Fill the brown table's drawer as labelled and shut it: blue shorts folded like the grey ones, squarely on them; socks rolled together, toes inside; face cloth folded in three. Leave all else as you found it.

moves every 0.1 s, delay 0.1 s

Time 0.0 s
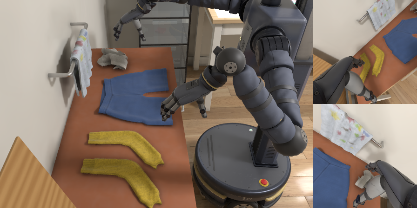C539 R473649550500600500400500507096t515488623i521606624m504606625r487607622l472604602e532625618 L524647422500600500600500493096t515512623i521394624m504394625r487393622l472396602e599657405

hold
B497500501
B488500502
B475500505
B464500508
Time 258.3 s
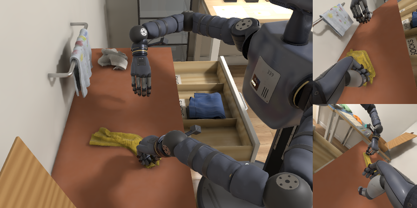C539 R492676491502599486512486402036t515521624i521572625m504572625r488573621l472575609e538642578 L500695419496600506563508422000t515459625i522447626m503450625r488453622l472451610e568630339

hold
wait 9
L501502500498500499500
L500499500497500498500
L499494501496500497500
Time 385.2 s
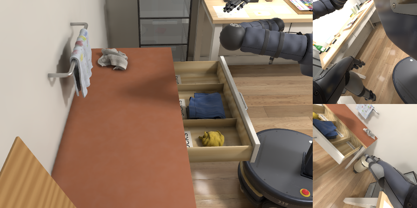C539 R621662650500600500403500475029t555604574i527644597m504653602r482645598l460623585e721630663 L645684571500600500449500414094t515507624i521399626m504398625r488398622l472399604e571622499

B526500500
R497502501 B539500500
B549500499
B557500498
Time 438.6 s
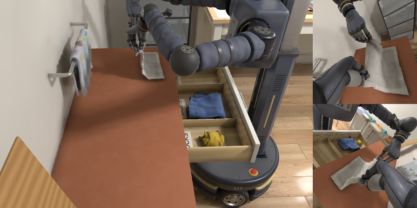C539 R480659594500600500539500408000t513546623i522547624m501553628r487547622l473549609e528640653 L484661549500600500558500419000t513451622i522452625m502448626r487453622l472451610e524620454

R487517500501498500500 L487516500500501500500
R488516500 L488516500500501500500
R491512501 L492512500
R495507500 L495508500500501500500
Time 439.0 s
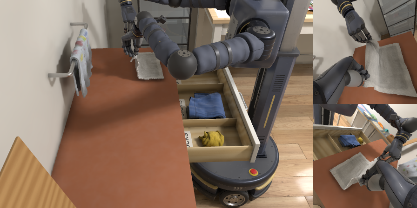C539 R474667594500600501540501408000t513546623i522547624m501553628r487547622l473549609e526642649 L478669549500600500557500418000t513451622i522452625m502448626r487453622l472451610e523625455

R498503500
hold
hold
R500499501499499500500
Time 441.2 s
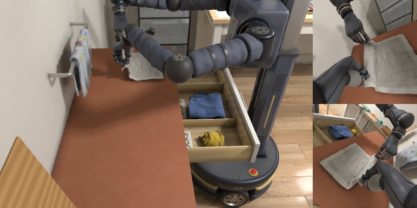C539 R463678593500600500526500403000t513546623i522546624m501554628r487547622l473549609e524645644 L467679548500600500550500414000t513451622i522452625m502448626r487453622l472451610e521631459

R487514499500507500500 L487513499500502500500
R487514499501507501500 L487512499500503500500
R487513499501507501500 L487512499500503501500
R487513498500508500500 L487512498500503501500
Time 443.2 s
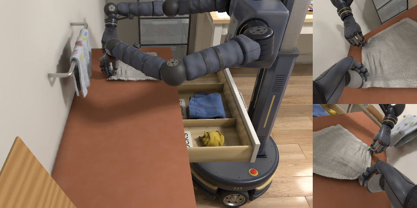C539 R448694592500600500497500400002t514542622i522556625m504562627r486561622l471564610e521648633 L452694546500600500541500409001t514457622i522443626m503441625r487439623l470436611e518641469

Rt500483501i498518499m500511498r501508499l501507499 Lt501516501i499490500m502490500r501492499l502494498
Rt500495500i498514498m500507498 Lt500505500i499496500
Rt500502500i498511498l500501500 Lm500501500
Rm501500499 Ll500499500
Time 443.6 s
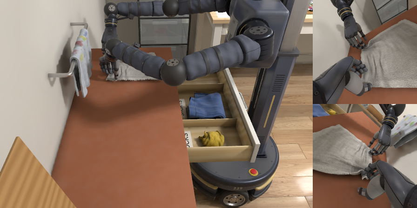C539 R448694592500600500497500400043t515519624i521576624m503578624r487573621l472574609e521648633 L452693546500600500541500409037t515480624i521428626m505427626r488427622l473426609e518641469

Ri499503500m501497500
Ri499501501m501495500
Ri499500501m501493500
Ri500499501m501493500
Ri500499501m501492500
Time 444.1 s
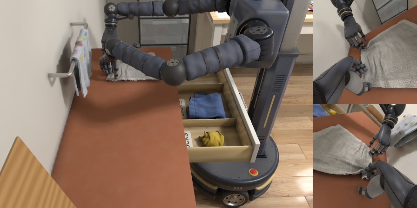C539 R448694592500600500497500400040t515521625i520576624m503577625r487573621l472574609e521648633 L452693546500600500541500409036t515479624i521428625m504427625r488427622l473425609e518641469

Rm501493500
Rm501493500
R500499501500501500500i500501501m501494499
R500499502 L500499499
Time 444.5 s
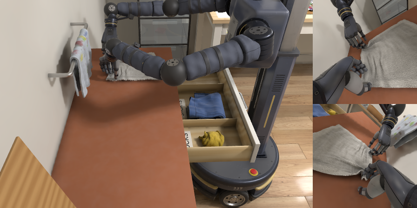C539 R448693592500600500497500400036t515521625i521573625m504571626r487573621l472574609e521648633 L452693546500600500541500409036t515479624i521428625m504427625r488427622l473425609e518641469

R499499502i500501501
R499499502i500501501 L499498499500501500500
Rm500499499 L499498499
R500499502 L500498499
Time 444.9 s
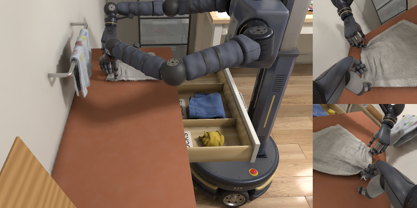C539 R447693592500600500496500400035t515521625i521573626m504570625r487573621l472574609e521647633 L452693546500600500540500409036t515479624i521428625m504427625r488427622l473425609e518641469

R500498502 L500498499
R499498502m500501500e501496502 L499498499
R499499502e501496502
L500499500
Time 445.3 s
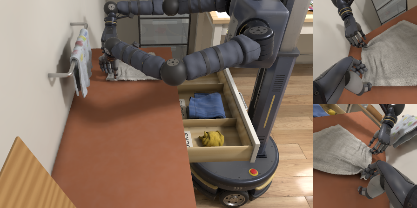C539 R447693593500600500496500400035t515522625i521574626m504570625r487573621l472574609e521646634 L452692545500600500540500409036t515479624i521428625m504427625r488427622l473425609e518641469

Ri500499499m500501500
Rm500502501
hold
hold
R501496501500500501500i500498500 L501495500e499493499
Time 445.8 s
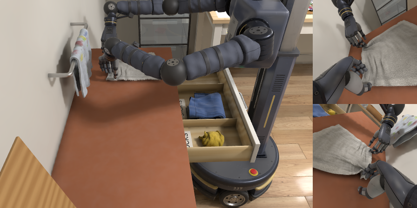C539 R447693593500600500496500400036t515522625i521573625m504571625r487573621l472574609e521646634 L452692546500600500540500409036t515479624i521428625m504427625r488427622l473425609e518641469

R501491501m500502501 L503489500499501500500
R501486502m500502500 L507482502499502500500
R502483503 L511479505500503500500
R502486503500499500500 L513480508500504500500
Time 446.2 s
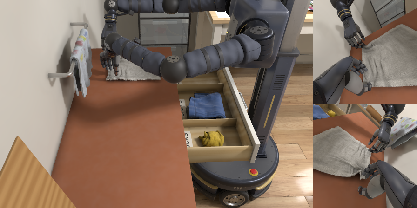C539 R447688594499600500496500400036t515522625i521572625m504573626r487573621l472574609e521645636 L454686546500600499539499408036t515479624i521428625m504427625r488427622l473425609e517637468

R502492502m500499500 L516485511500504500500
R502495502500499500500i500501500m500499500 L519489516500505500500
R502495503500499500500 L520490520500505500500
R502496502500499500500 L522491524500505500500
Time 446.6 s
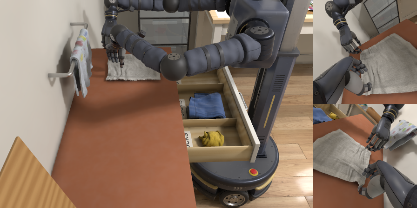C539 R448684595499600500498500400036t515522625i521572625m504573625r487573621l472574609e521644637 L462680553500600499531500405036t515479624i521428625m504427625r488427622l473425609e517634468

R502497502500499500500 L523492526500505500500
R502497502500499500500 L524494527500505500500e496494511
R502497502500499500500 L524496527500504500500e496494512
R502498501500499500500 L523498526500504500500e496497513
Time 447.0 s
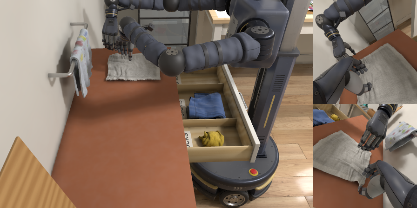C539 R449683596499600500499500400036t515522625i521573625m504573625r487573621l472574609e521643638 L471677563499600499525499403036t515479624i521428625m504427625r488427622l473425609e516632471

R501498501500499500500 L522499525500505499500e496498514
R501498501500499500500 L520500524500504499500
R501498502500499500500 L520501524500503500500
R502498502500499500500 L520503524500503500500
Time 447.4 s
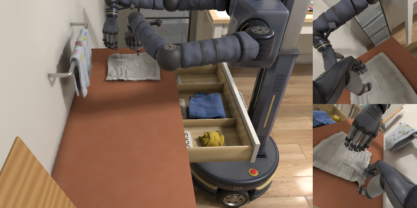C539 R450682597499600500501500400036t515522625i521573625m504573625r487573621l472574609e521643639 L481677576500600499519499402036t515479624i521428625m504427625r488427622l473425609e514631479

R502498502500499500500 L520504524500503500500
R501499501500499500500 L520505524501503500500
R501499501500499500500 L520506524501503500500
R501498501500499500500 L518507523500503500500e498501518
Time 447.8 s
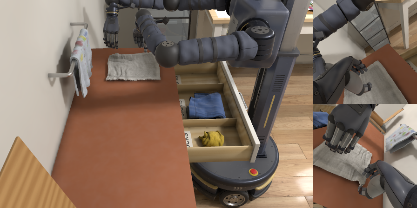C539 R450682597499600500502500400036t515522625i521573625m504573625r487573621l472574609e522643639 L489679585500600500515500401036t515479624i521428625m504427625r488427622l473425609e513632484

R501499501500499500500 L517507522500503500500e498498519
R501500501 L513505517e499499513
L508504511500501500500e500503508
Le500502504
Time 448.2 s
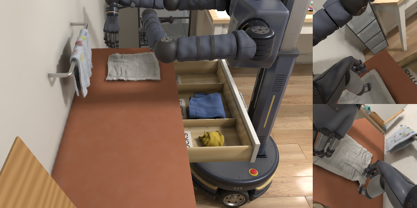C539 R451681598499600500503500400036t515522625i521573625m504573625r487573621l472574609e522643639 L495681594500600499511499401036t515479624i521428625m504427625r488427622l473425609e512632491

L501500501
hold
hold
R500501499500499500500 L499502500
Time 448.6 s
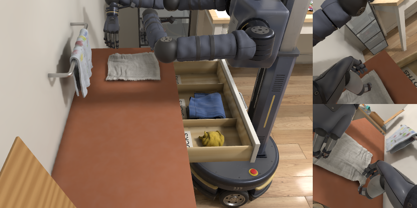C539 R451681598499600500503500400036t515522625i521573625m504573625r487573621l472574609e522643639 L496682595500600499511499401036t515479624i521428625m504427625r488427622l473425609e512632493

R500504497499499500500 L497504501501500500500
R500508494499499500500 L495508502
R500511493499499500500 L494511503501499500500
R500513493499498499500 L494513503501499500500
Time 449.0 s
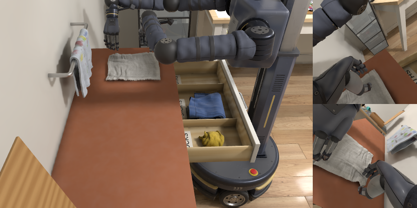C539 R450684596499600499505499400036t515522625i521573625m504573625r487573621l472574609e521643638 L494684595500600500511500401036t515479624i521428625m504427625r488427622l473425609e512634493

R501514493498498499500 L495514503502499500500
R501515494 L496514502
R501515495499499500500 L497514502
R501514496 L499514502
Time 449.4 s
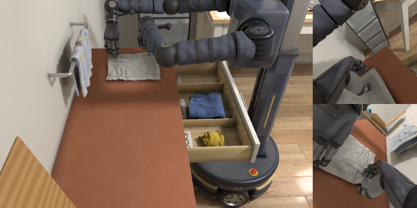C539 R451691593501600497507497400036t515522625i521573625m504573625r487573621l472574609e521647635 L492691597500600502512502401036t515479624i521428625m504427625r488427622l473425609e512639494

R501513497 L499514501
R500510498 L499511500
R500506499 L499506500
R500503499 L500503500
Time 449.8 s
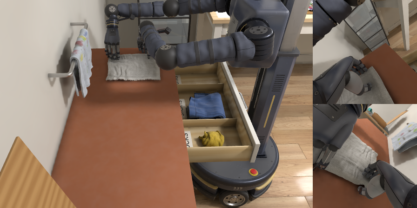C539 R451695592501600497507497400036t515522625i521572625m504572625r487573621l472574609e521649634 L491695597500600502512502401036t515479624i521428625m504428625r488427622l473425609e513642495

hold
R500501500 Lt500499500
hold
hold
R500502501498500500500t500505500i500495500m500495500r500496500l500495500 Lt500495500i500505500m500505500r500505500l500505500
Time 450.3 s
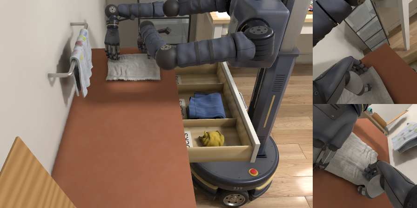C539 R451695592500600497507497400036t515522625i521572625m504572625r487573621l472574609e521649634 L491695597500600502512502401036t515479624i521428625m504428625r488427622l473425609e513642495

R500502501495500500500 L500503500
R500502501496500500500t500505500i500495500m500495500r500496500l500495500 Li500505500m500505500r500505500l500505500
R499503501498500500500t500506500i500495500m500495500r500496500l500495500 Lt500495500i500505500m500505500r500505500l500505500
R499503500498500499500i500495500m500495500r500496500l500495500 Li500505500m500505500r500505500l500505500
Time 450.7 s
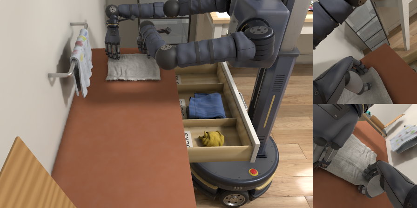C539 R451695592500600492508492401028t515524625i521567625m504567625r488569621l472569609e522650634 L491695597500600502512502401029t515476624i521433625m504433625r488432622l473430609e513642495

R500503499498500499500t500506500i500495500m500495500r500496500l500494500 Lt500495500i500505500m500505500r500505500l500505500
R500503499498500500500t500507499i500494500m500495500r500496500l501494500 Lt500495500i500505500m500505500r500505500l500505500
R499503500498500500500t500507499i500495500m500495500r500496500l501494500 Lt500494500i500505500m500505500r500505500l500505500
Rt500507500i500494500m500495500r500496500l500494500 Lt500494500i500506500m500505500r500505500l500505500
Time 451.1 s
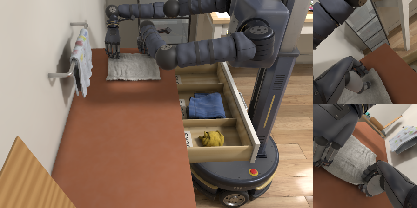C539 R451695592501599489507489401015t515531625i521560626m504560625r488563621l473561610e522650634 L492695597500600502512502401019t515473625i521439626m504439625r488439622l472437609e513642495

R499503500498500500500t500505500i500494500m500495500r500496500l500494500 Lt500493500i500506500m500505500r500505500l500505500
Rt500505500i500494500m500495500r500496500l500494500 Lt500492500i500506500m500505500r500505500l500505500
R500503501498500499500t500506500i500493500m500495500r500496500l500494500 L500504500500500500500t500497499i500507499m500505500r500505500l500505500
Rt500506500i500493499m500495500r500496500l500494500 Li500507499m500505500r500505500l500505500
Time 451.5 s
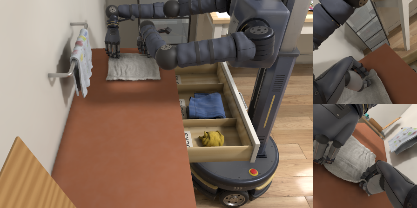C539 R451695592501599488508488401005t515535625i521555626m504555626r488559621l472555610e522650634 L491695597500600502512502401011t514470626i521444626m504444625r488444622l472443609e513642495

R499503500498500500500t500506499i500493498m500494499r500496500l500495500 L499505499i500507499m500505500r500506500l500505500
Rt500509499i500493498m500494499r500496500 Li500507499m500505500r500506500l500505500
Rt500508499i499496499m500499499r500493500 Li500506498m500505500l501505500
R499504500499500499500t502521493i498489496m500496498r500492500 L500504499t501490498i499506498m500502499
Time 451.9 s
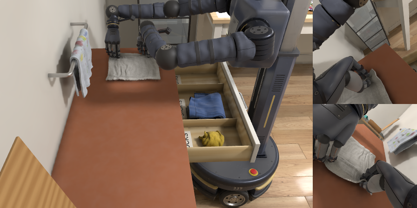C539 R451695592501599485508485401000t515536626i522552626m504551626r487554621l472549610e522651634 L491695597499600503512503401006t514471625i521449626m504450626r487451622l472449609e513642495

Rt504536483i497479491m501491495 Lt503474492i498513495m500505497
R500504499t506545473i497473486m501487493 Lt506460482i497520490m501509494
Rt506545474 Lt507458479i498523488m501511494
Li498524488m501512494
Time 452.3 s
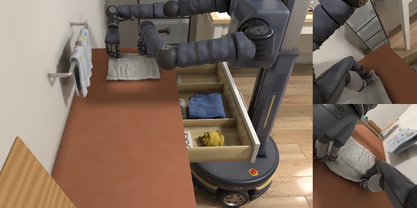C539 R451695592501599485508485401000t515538626i521552626m506551625r487547621l472549610e522650634 L491695597499600503512503401000t514466624i521451625m504450625r487452622l473452609e513642495

R499503499500500500500 Lt506460479
Lt506460478i497524487m500513493
Lt506459478m500514493
R500503500
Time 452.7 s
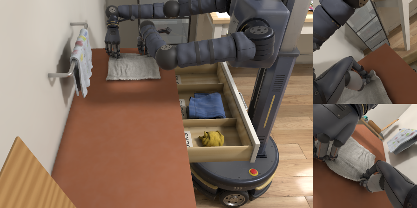C539 R451695592501599485508485401000t516539625i522552626m508551626r487547621l472549610e522651634 L491695597499600503512503401000t514465624i521453625m506450626r487452622l473452609e513642495

R500502500 L500503499
R499499499501500500500 L499502498t507459477i497521488m502514492
R499494497502500500500 L499499497t508460478
R500489495503500500500 L500494495501501500500t508460478
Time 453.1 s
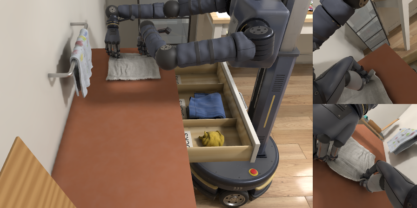C539 R451695592501599486508486401000t516539625i522552626m508551626r487547621l472549610e522651634 L491695597500600502512502401000t513462624i521454624m503450626r487452622l473452609e513642495

R500486494503500500500 L500491493
R500485493504500501500 L501489492501501500500t508470482i497517490e499492491
R501486491505500501500e497491501 L501489491502501500500m501513493
R501487490505501500500e497490500 L501490490505501500500
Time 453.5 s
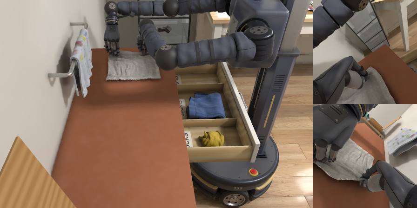C539 R451689589500600491508491401000t516539625i522552626m508551626r487547621l472549610e521648634 L491691594499600504511504401000t512454621i521457623m504452626r488453622l473452609e513640492

R500489489505501500500 L501492489506502501500
R500494492 L500496492504501500500
R500498497501500500500 Lt505487494i499504497m501504496r500497500l500496500
hold
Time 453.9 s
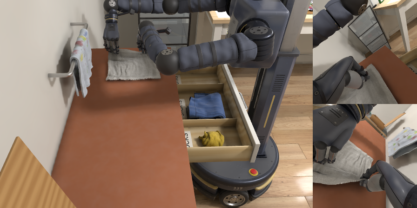C539 R451685586500600497507497400000t516539625i522552626m508551626r487547621l472549610e520645634 L492688590499599511509511401000t512453621i521457623m503452626r488453622l473451609e513640485

R500500501 Lt507475486i498512493m502507494
Lt506480489i499511495m501507496
Lt504488494i500506497m500505497
Lt503497498i502501500m499504499
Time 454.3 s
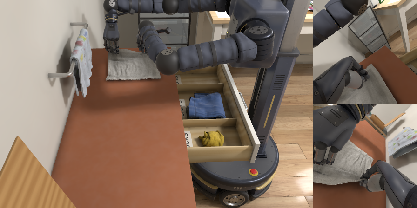C539 R451685586500600497507497400000t516539625i522552626m508551626r487547621l472549610e520645634 L492688590499599511509511401000t510453620i518455623m503448626r488450622l473448609e513640485

Lt504505501i505496502m501501500
R500500499 L500499501t501508502i502494503m501499501r500497500l499498500
R500499499 L500499502t501515502i502487503m500490501r500492500l499493501
R501498498 L499499505499499500500t500523503i502478503m498481501r500479501l498484501
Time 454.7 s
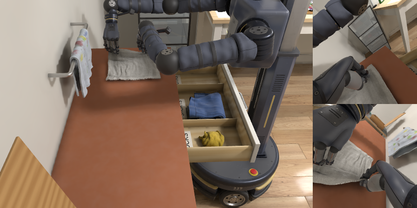C539 R451685586500600497507497400000t516539625i522552626m508551626r487547621l472549610e520645634 L492688591499599511509511401000t512456621i523451625m503448626r488448622l472447609e513640485

R501498497501500500500 L498499508498497500500t500522502i502478502m500481500r500484500l500482500
R500498497 L497498510498497500500t501514501i500483500m501486499r500490499l501486499
R500498497 L497498511498497500500i499490499r500494499l501492499
R501498497501500500500 L497499510498497500500t501501500i497497498l501496500
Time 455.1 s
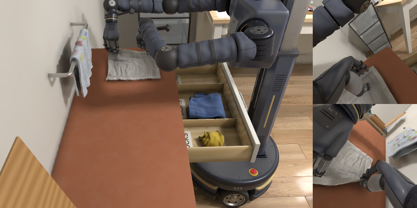C539 R451684585500600498507498400000t516539625i522552626m508551626r487547621l472549610e520645633 L490687594499600508513508401036t513479623i525428628m503428626r487431622l472428609e513639489

R501498497 L497499510498497500500l500498500
R501497497501500500500 L498499510498497500500t501499501i498501499
R501498497 L497500509498497500500m500501500
R500498497 L497501508498498500500t501499501
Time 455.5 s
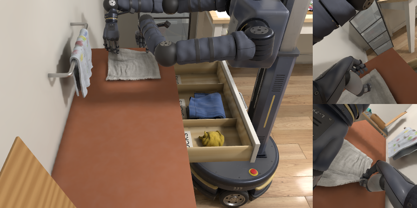C539 R452683583500600499507499400000t516539625i522552626m508551626r487547621l472549610e520644633 L489687599499600505517505402038t514479624i522427626m503427626r487427622l472425609e512637495

R500499497501500500500 L497502508497498500500
R501498497 L497503508497497500500
R501498498 L497505507497497499500
R501499499 L498506506
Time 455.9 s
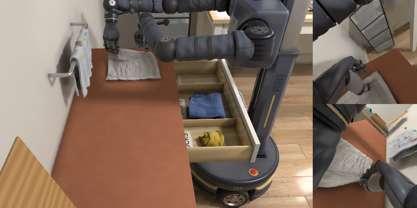C539 R452683582500600500507500400000t516539625i522552626m508551626r487547621l472549610e519644632 L488688602500600500521501402036t514478624i521427626m503427626r487427622l472425609e512636500

R500500499 L499505504498499500500
R500500499 L499503502
hold
hold
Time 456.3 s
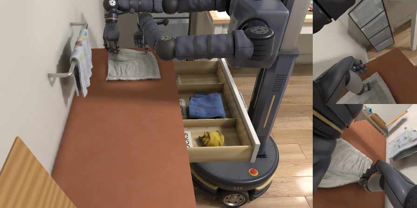C539 R452683582500600500507500400000t516539625i522552626m508551626r487547621l472549610e519644632 L487690603500600498523498403036t515478624i521427626m503427626r487427622l472425609e512637504

hold
L500503499
L499506499
L498507499
L499507499
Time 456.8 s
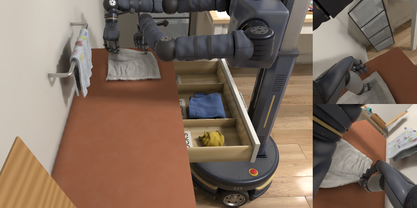C539 R452683582500600500507500400000t516539625i522552626m508551626r487547621l472549610e519644632 L487692603500600498523498403036t515478624i521427626m503427626r487427622l472425609e512637504

L499506499
L499506499
L498506499
L499506499
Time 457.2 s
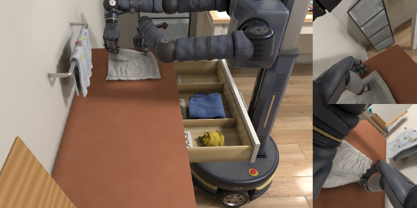C539 R452683582500600500507500400000t516539625i522552626m508551626r487547621l472549610e519644632 L486695603500600498523498403036t515478624i521427626m503427626r487427622l472425609e513639504

L500504499
hold
hold
L500502499t501496500i500506500m501505500r500504500l500504500
Lt500495500i500507500m501506500r500505500l500505500
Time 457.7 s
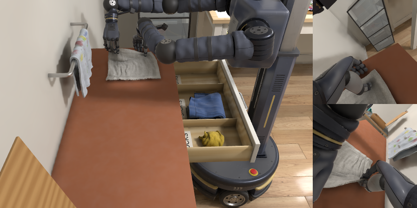C539 R452683582500600500507500400000t516539625i522552626m508551626r487547621l472549610e519644632 L486696602500600498523498403035t515478624i521428626m504428626r487428622l472426609e513640504

L500502498499500499500i500507500m500506500r500505500l500505500
L500502498t500495500i500507500m500506500r500505500l500505500
L500502498499500500500t500495500i500507500m500506500r500505500l500505500e499495500
L501502497t500495500i500508500m500506500r500505500l500506500e499496499
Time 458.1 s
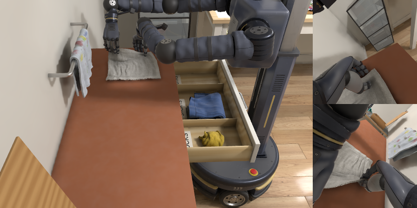C539 R452683582500600500507500400000t516539625i522552626m508551626r487547621l472549610e519644632 L486696602501600497523497403023t515474625i522435626m504435626r487434622l472432609e513640504

L501502497499500500500t500495500i499508499m500506500r500505500l501506500
L501502497t500495500i499508499m500506500r500505500l501506500
L500502497499500499500t501495499i500508499m500506499r500505500l500506500
L500502498t501494500m500506500r500505500l500505500
